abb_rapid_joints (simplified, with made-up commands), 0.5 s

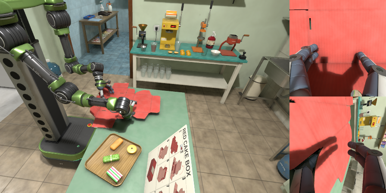R joints 7 33 62 24 -93 -86, 688 -127 822, 16 88 -44, 8 43 90, 50, tips 0 -34 145, 12 33 146, -12 33 146. L joints -28 -4 118 27 -78 105, 472 -7 806, 43 0 -90, -9 -99 -4, 101, tips 0 60 146, 12 -58 146, -12 -58 147. Torso joints 547. Base. Camera 832 -905 1534, -7 79 -61, 99 12 4
T_ROB_R: MoveAbsJ [7.2,33.2,61.5,23.8,-93.0,-85.5], v10, fine, tool0;
T_ROB_R: g_MoveTo 49.8;
T_ROB_R: Set_thumb [0.0,-33.8,145.4];
T_ROB_R: Set_index [11.5,33.1,146.3];
T_ROB_R: Set_middle [-11.5,33.1,146.3];
T_ROB_L: MoveAbsJ [-27.6,-4.4,117.5,26.9,-77.8,105.3], v10, fine, tool0;
T_ROB_L: g_MoveTo 100.9;
T_ROB_L: Set_thumb [0.0,59.6,145.6];
T_ROB_L: Set_index [11.5,-58.3,146.5];
T_ROB_L: Set_middle [-11.5,-58.4,147.2];
Set_torso [546.5];
Set_base [0.0,0.0,0.0];

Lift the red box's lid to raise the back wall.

T_ROB_R: MoveAbsJ [7.1,33.5,60.7,23.9,-92.7,-85.7], v10, fine, tool0;
T_ROB_R: g_MoveTo 50.1;
T_ROB_R: Set_thumb [0.0,-34.0,145.5];
T_ROB_R: Set_index [11.5,32.5,146.6];
T_ROB_R: Set_middle [-11.5,32.5,146.6];
T_ROB_L: MoveAbsJ [-29.5,-8.9,112.7,23.0,-55.8,93.1], v80, fine, tool0;
T_ROB_L: g_MoveTo 99.9;
T_ROB_L: Set_thumb [0.0,59.5,146.1];
T_ROB_L: Set_index [11.5,-57.8,146.2];
T_ROB_L: Set_middle [-11.5,-57.7,146.4];
Set_base [0.1,0.0,0.0];
